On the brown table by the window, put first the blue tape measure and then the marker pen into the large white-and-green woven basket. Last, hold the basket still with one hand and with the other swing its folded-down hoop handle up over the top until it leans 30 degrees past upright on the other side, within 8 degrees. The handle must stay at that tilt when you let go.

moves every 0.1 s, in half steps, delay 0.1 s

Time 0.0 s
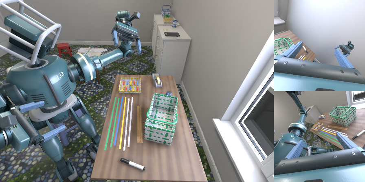C539 R428595330546535581572538442110e356635288 L490564401514540410415458468110e480605491

hold
R500494500 L500494500
R500480500e500480500 L500480500e500480500
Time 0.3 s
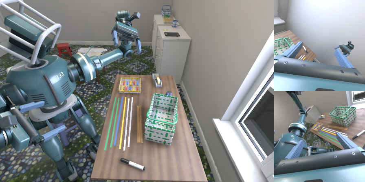C539 R428595330546536581572538442110e356635288 L490564401514540410415458468110e480605491

R500464500e500464500 L500464500e502466500
R500456500e500456500 L500456500e500458500
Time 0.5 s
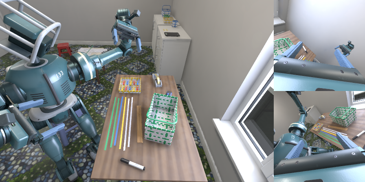C539 R428592329546535581572538442110e357633288 L490561401514540410415458468110e480603492

R500460500e500460500 L500460500e500458500
R500468500e498466500 L500466500e502468498
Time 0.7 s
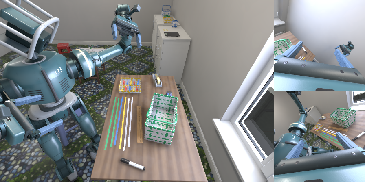C539 R428588330546535581572538442110e357628288 L490557401514541410415458468110e480598492

R500482500e496478500 L500482500
Re498494500
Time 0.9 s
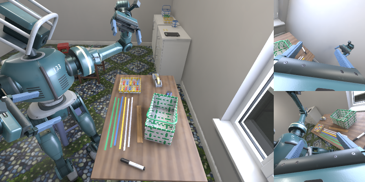C539 R428584330546536581572538442110e356624288 L490553401514540410415458468110e480594491

hold
hold
